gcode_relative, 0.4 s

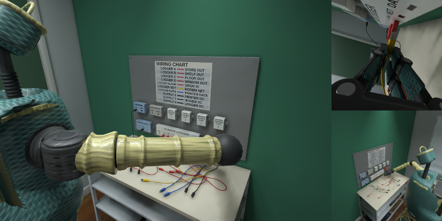R 809 -249 113, 12 99 0, 1 0 -100, 11. Camera -180 -747 766, 79 52 -34, 54 -84 -2

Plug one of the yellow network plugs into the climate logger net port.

G91 G1 X17.9 Y-5.0 Z-2.1 A0.0 B0.0 C-0.5 S0.1
